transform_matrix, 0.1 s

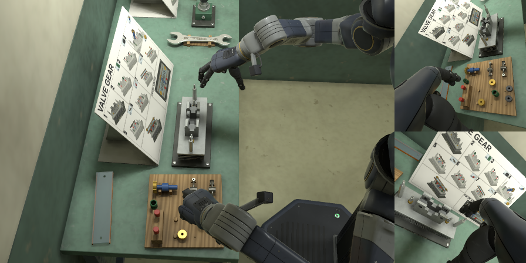R 462 -172 199, 0 0 -100, 100 0 0, 96, tips 15 -12 123, 23 106 124, 6 106 125, -10 40 66, -21 39 60. L 457 271 240, 0 0 -100, -65 76 0, 96, tips 15 12 123, 23 -106 124, 6 -106 125, -10 -40 66, -21 -39 60. Base. Camera 415 686 1217, 8 -56 -83, -99 -14 0
right matrix: 0.000 1.000 -0.002 0.462 1.000 0.000 0.001 -0.172 0.001 -0.002 -1.000 0.199; gripper: 0.096; thumb: 0.015 -0.012 0.123; index: 0.023 0.106 0.124; middle: 0.006 0.106 0.125; ring: -0.010 0.040 0.066; little: -0.021 0.039 0.060
left matrix: -0.762 -0.648 -0.001 0.457 -0.648 0.762 -0.003 0.271 0.003 -0.002 -1.000 0.240; gripper: 0.096; thumb: 0.015 0.012 0.123; index: 0.023 -0.106 0.124; middle: 0.006 -0.106 0.125; ring: -0.010 -0.040 0.066; little: -0.021 -0.039 0.060
base: 0.000 0.000 0.000

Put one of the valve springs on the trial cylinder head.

right matrix: 0.000 1.000 -0.002 0.463 1.000 0.000 0.001 -0.172 0.001 -0.002 -1.000 0.199; middle: 0.005 0.106 0.125; little: -0.020 0.038 0.060
left matrix: -0.762 -0.648 -0.002 0.458 -0.648 0.762 -0.004 0.271 0.004 -0.002 -1.000 0.239; ring: -0.010 -0.041 0.066; little: -0.020 -0.038 0.060
base: 0.021 -0.054 0.028
